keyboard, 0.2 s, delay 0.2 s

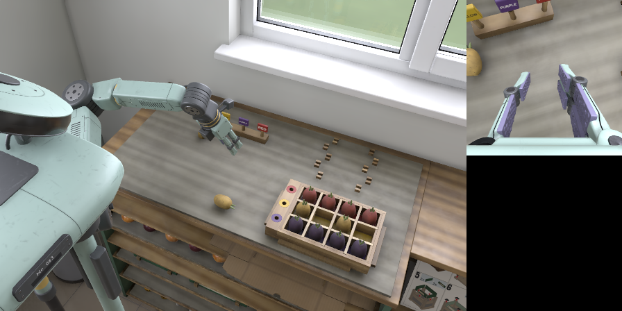R -11 915 979, 34 90 28, 72 -6 -69, 44. Base. Camera 1014, 0 70 71, 100 0 0

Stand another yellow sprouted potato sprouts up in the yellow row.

> a25 f5 w38 k5 q2 j5
